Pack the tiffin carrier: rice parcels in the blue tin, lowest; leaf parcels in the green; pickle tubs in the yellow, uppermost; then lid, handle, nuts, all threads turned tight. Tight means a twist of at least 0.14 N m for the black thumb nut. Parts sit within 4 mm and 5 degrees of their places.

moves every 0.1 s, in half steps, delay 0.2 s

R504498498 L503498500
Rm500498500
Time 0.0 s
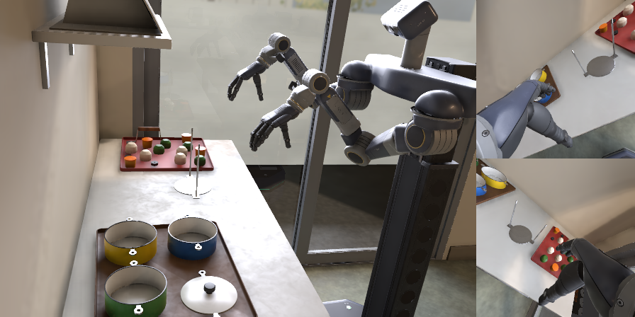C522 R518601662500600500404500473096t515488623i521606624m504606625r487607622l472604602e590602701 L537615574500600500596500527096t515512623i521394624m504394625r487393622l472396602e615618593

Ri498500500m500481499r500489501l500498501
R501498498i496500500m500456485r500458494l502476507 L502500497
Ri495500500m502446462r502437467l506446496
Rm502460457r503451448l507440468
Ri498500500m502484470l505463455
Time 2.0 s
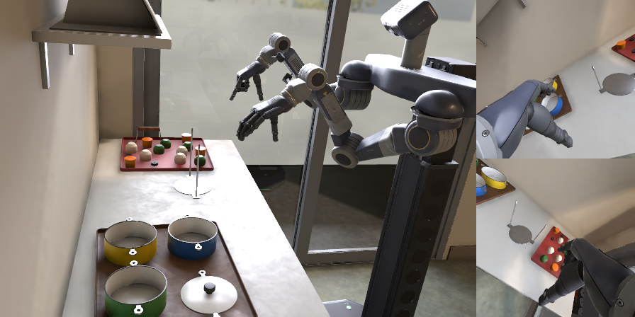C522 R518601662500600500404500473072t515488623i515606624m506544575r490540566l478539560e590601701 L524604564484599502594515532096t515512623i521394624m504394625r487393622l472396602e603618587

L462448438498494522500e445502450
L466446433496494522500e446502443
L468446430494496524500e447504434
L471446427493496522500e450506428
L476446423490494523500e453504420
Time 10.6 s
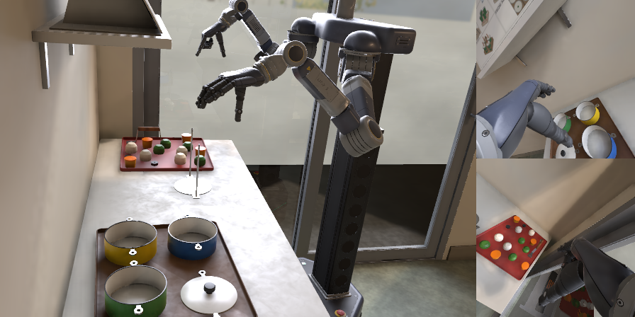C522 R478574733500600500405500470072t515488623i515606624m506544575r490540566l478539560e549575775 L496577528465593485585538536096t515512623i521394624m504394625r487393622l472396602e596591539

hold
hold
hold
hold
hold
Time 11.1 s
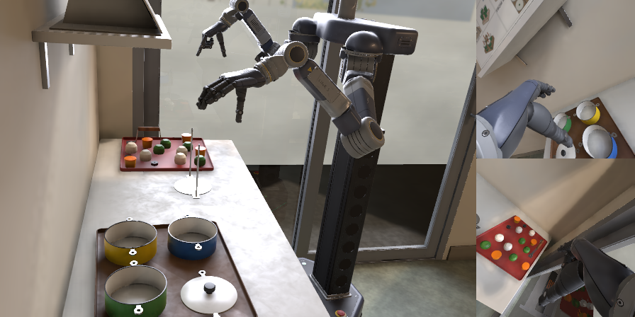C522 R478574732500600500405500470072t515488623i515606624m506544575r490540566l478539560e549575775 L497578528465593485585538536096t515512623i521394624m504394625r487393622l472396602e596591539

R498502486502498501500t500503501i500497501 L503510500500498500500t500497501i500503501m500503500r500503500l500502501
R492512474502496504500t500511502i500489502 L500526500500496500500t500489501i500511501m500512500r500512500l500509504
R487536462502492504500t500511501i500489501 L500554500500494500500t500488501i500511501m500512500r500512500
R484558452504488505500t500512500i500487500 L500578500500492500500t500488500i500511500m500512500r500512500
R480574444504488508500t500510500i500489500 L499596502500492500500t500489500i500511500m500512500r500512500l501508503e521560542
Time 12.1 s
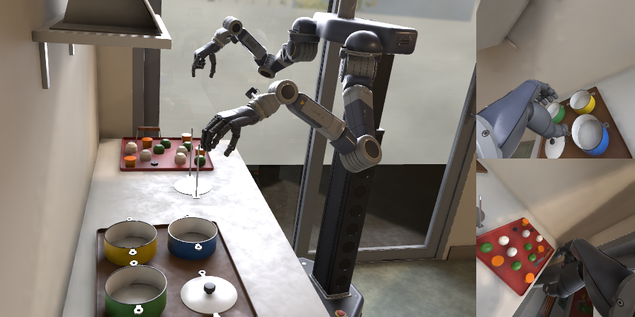C522 R471596715493600504410496457040t515509625i515586625m506544575r490540566l478539560e546589768 L496607528467593482582537544054t515488625i521418626m504419625r488418622l473419609e602609552

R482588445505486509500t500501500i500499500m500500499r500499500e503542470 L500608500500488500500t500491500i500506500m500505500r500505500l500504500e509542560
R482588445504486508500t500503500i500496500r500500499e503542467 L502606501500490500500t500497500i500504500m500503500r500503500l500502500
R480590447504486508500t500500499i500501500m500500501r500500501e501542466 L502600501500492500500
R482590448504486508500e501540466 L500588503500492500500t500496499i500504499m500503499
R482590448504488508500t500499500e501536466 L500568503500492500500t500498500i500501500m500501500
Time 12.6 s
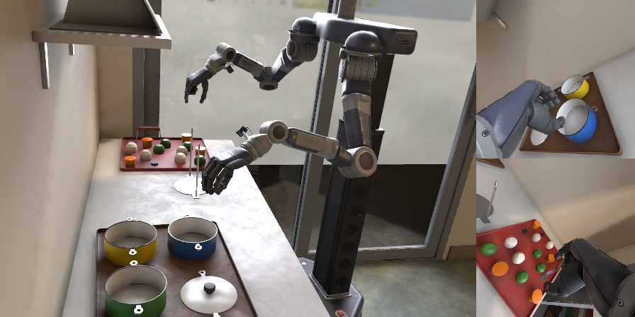C522 R465621699486599507417492445035t515512625i515581625m506544574r490540566l479539559e546602760 L495637528469593479577538552027t515474625i521432626m504432625r488432622l472430609e605622568

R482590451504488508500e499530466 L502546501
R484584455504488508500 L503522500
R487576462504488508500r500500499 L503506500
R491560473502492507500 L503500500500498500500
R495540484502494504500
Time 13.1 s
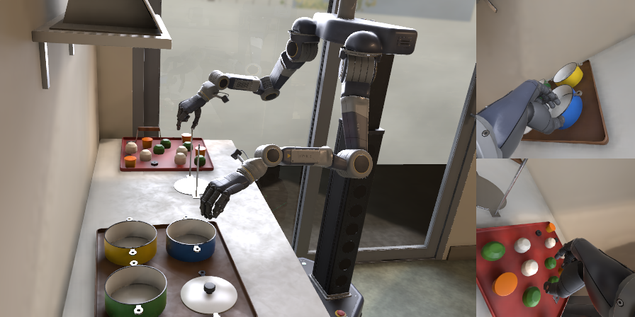C522 R459645685478597509425489435036t515511624i515582625m506544575r490540567l479539559e546611751 L495653528470593477574538556024t515473625i521434626m504434625r488433622l472431609e605626576

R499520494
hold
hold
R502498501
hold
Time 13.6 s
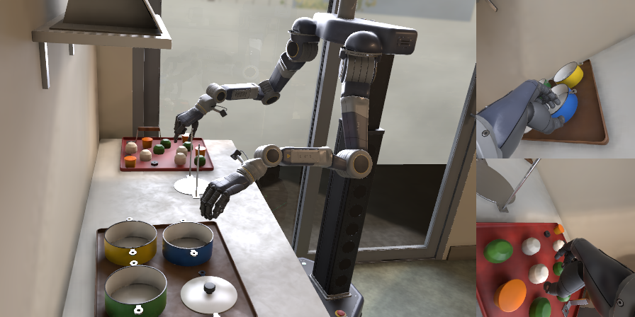C522 R457655681475596509429488431036t515511624i515582625m506544575r490540566l479539559e546614747 L495653528470593477574537557024t515473625i521434626m504434625r488433622l472431609e605626576

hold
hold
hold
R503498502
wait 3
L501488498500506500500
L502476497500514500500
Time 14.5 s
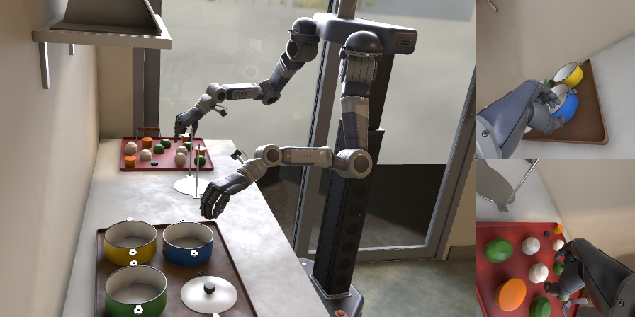C522 R458655681475596509429488431036t515511624i515582625m506544575r490540566l479539559e546614747 L495653528470593477574537556024t515473625i521434626m504434625r488433622l472431609e605626576

L505462494500522500500
L505456491500528500500
L507460475500534500500
L511474460502538501500
L513500454502536501500e523432422
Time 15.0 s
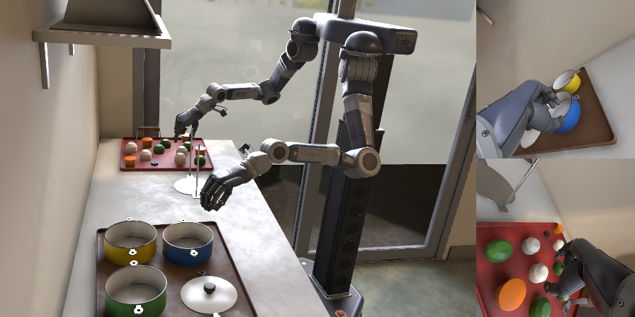C522 R458655681475596509429488431036t515511624i515582625m506544575r490540566l479539559e546614747 L495645526467593483583537541024t515473625i521434626m504434625r488433622l472431609e608622568

L513522454500532500500e506456454
R502498501 L509530459500530500500e487480477
L507532465502530501500e473492489
L507530475502526501500
L506522482499520502500
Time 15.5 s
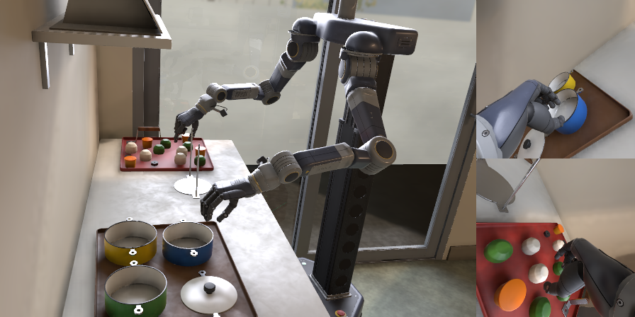C522 R458655681475596509429488431036t515511624i515582625m506544575r490540566l479539559e546614747 L498649515464593494592537514024t515473625i521434626m504434625r488433622l472431609e612608551

L505512491499512502500
L501502498
hold
hold
hold
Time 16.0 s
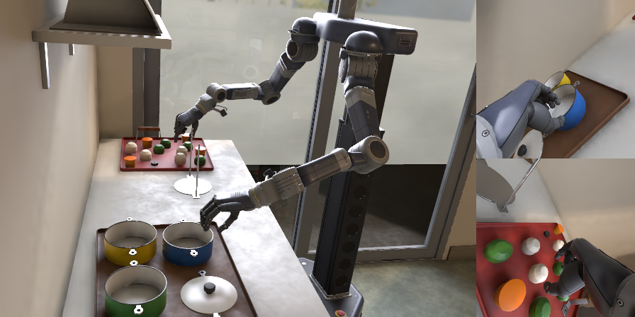C522 R458655681475596509429488431036t515511624i515582625m506544575r490540566l479539559e546614747 L498653511462593499593538502024t515473625i521434626m504434625r488433622l472431609e606608551

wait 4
L502514504500502500500
L502530504
L502540504
L502540501t500495500i500505500m500504500r500504500l500504500
L502528501i500506500m500505500r500505500l500505500
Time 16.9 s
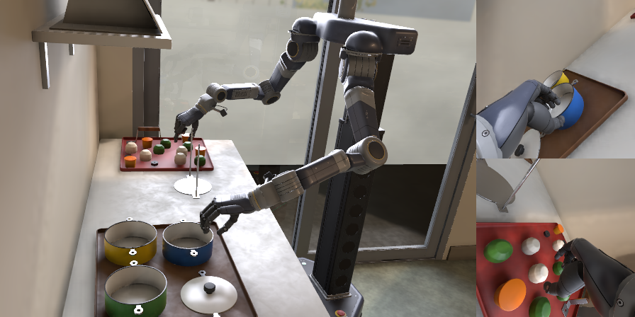C522 R458655681475596509429488431036t515511624i515582625m506544575r490540566l479539559e546614747 L498657511463593500593537501024t515473625i521434626m504434625r488433622l472431609e605609552

L502516501t500495500i500507500m500505500r500505500l500505500
Lt500495500i500507500m500505500r500505500l500505500
L503502502t500495500i500507500m500505500r500505500l501500500
Lt500495500i500507500m500505500r500505500l500499500
Lt500495500m500506500r500506500l500498500
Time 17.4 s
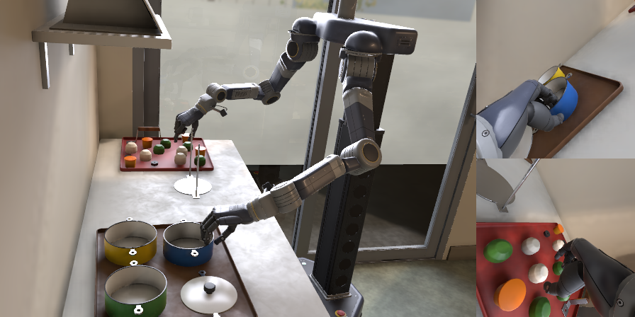C522 R458655681475596509429488431036t515511624i515582625m506544575r490540566l479539559e546614747 L498664512463593500593537501011t515467625i521442626m504440626r488439622l472437609e603611554

Lt500500499i500503499m500506500r500505500
Lt500496499i500507498m500501500r500508500l500501500
Lt501490497i499509497m500500499r500507500l500501500
Lt502484496r500502499
Lt502482495i499506498m500501499r501504498l500501500
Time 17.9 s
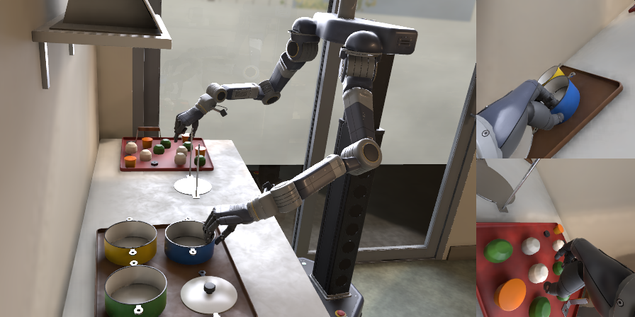C522 R458655681475596509429488431036t515511624i515582625m506544575r490540566l479539559e546614747 L498664512463593500593537501005t515467625i521447626m504448626r487447622l473435609e603611554

L500492500499500502500t502483495m500501499
L499482502i500504499r501503498e506492492
L501464506t501485495i500505498l500501500
L503448512
L502430530
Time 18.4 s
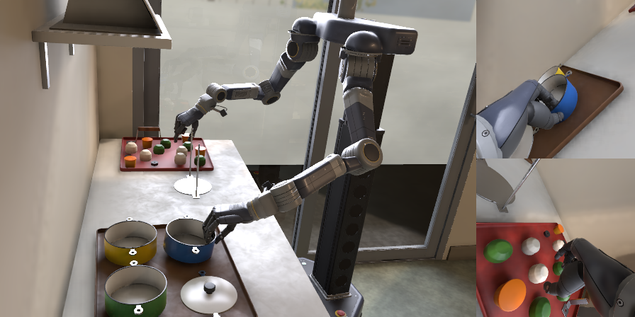C522 R457655681475596509429488431036t515511624i515582625m506544575r490540566l479539559e546614747 L498662512463593499593537501001t515465625i521449626m504448624r488450622l472437609e604610553

L499420547
L497420563r500502499l500501500e534482486
L495424572e529480485
L496428578e521484489
L496430583e513488493
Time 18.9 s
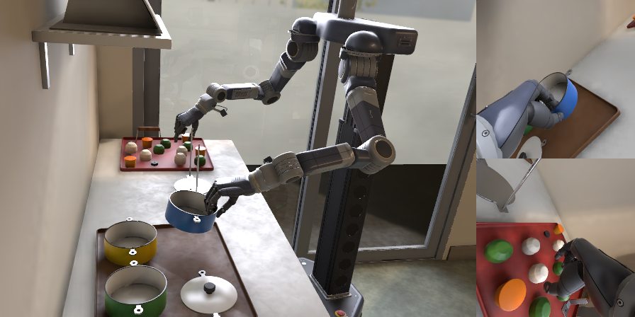C522 R458655681475596509429488431036t515511624i515582625m506544575r490540566l479539559e546614747 L498645521463593499593537501001t515465625i521450625m504448624r488449622l472438609e612607550

L497436586502502501500
L496440590i500503499l501501500
L495444592
L495446592
L495448595
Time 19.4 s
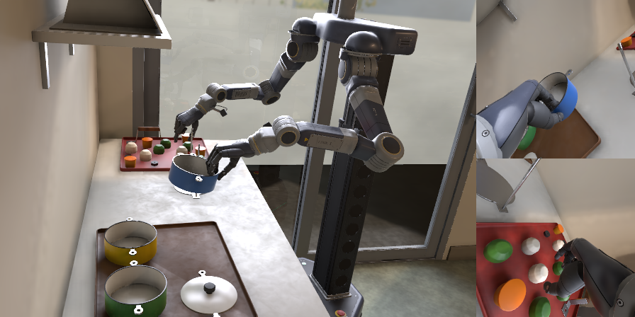C522 R458655681475596509429488431036t515511624i515582625m506544575r490540566l479539559e546614747 L496627544463593499593537500001t515465625i521450626m504448624r487449622l472438609e616605549

L496452596e463504499
L496456596
L495458598
L494462599500502500500
L496468600
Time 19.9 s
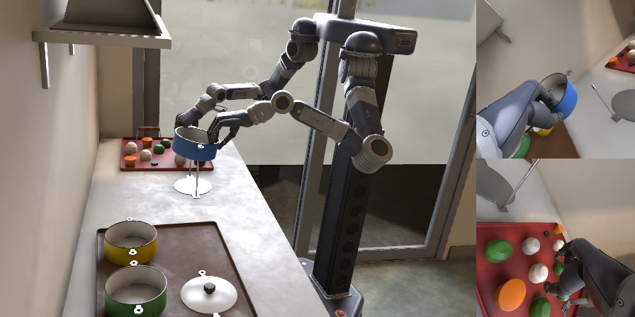C522 R458655681475596509429488431036t515511624i515582625m506544575r490540566l479539559e546614747 L495614569463593499593537501001t515465625i521449626m504448624r487449622l473439609e607607550

L496474603e424498510
L495480605e421496514
L494494602e423502524
L495514598e436510534
L497542576e472522536
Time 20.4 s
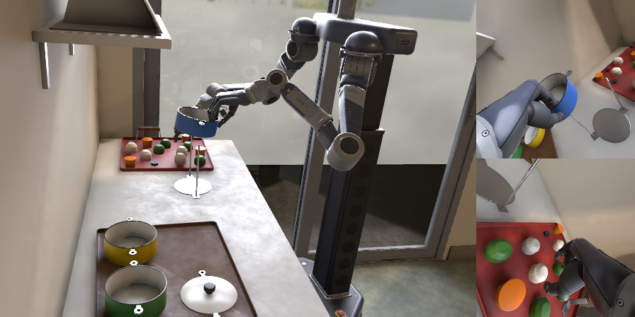C522 R457655681475596509429488431036t515511624i515582625m506544575r490540566l479539559e546614747 L493606597463593500593537500001t515465625i521449626m504448624r487449622l473439609e587607552

L500564548e510532533
L503564522
L504552505
L504534498
L504520498
